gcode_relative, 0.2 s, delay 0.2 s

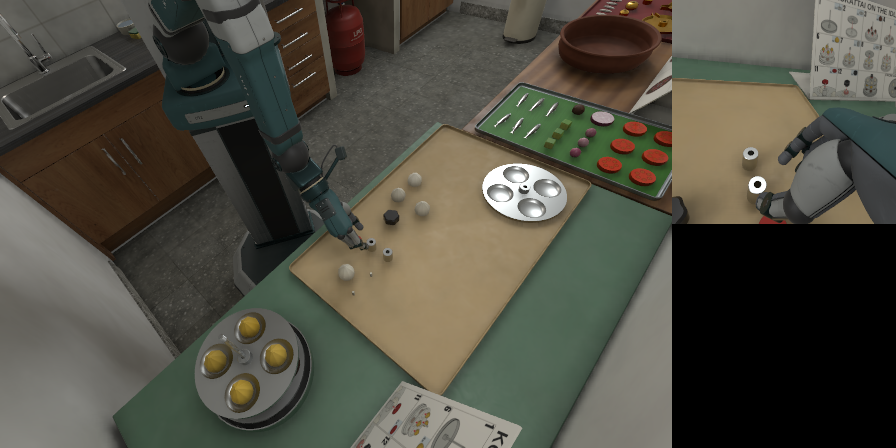R 489 271 66, 3 47 -88, 100 -6 0, 24, tips 16 20 124, 15 74 125, 7 44 74. Camera 931 201 705, -61 3 -79, 23 96 -14

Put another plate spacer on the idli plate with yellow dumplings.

G91 G1 X0.2 Y3.4 Z-8.3 A0.0 B0.0 C0.3 S22.3
M100 (thumb) -0.2 1.6 0.0
M100 (index) 0.0 -1.3 0.0
